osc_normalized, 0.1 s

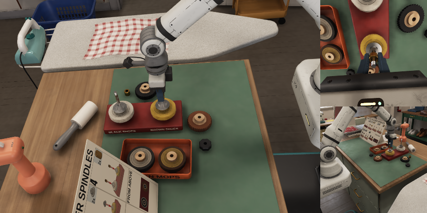R 641 42 138, 0 -1 -100, 0 -100 1, 21. Base. Camera 542 739 903, 10 -64 -76, -99 -3 -10

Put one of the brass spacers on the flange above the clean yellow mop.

[-0.003, -0.001, -0.040, 0.000, 0.000, 0.000, 0.97, 0.000, 0.000, 0.000]
